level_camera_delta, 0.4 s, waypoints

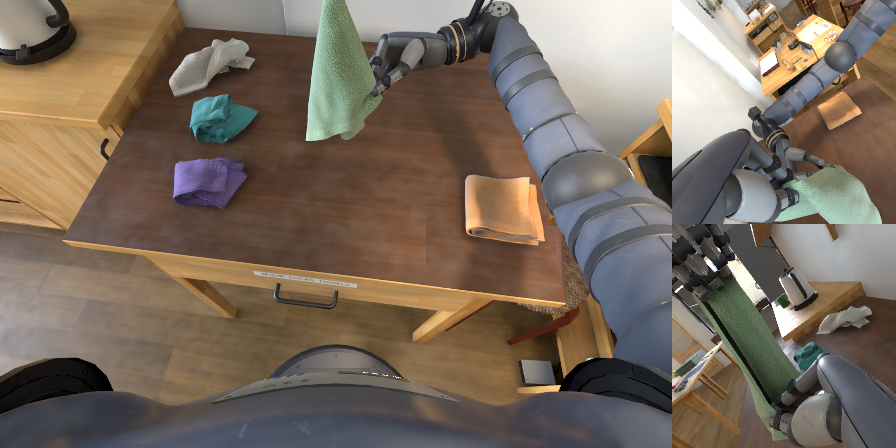R 61 368 450, -58 29 -76, -80 0 61, 0, tips 16 40 125, 22 50 126, 6 48 126, -12 47 121, -27 49 109. L 0 209 473, 0 100 0, -100 0 0, 0, tips 16 -40 125, 23 -52 126, 4 -49 124, -12 -47 122, -27 -49 109. Base. Head 0 62. Camera 1346, 0 88 47, 100 0 0

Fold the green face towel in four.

R502500498t503536481i496479489m499490494r500500500l500501500 L500500498500500500500t504464481i496522490m501508496r500500500l500499500 B500500500
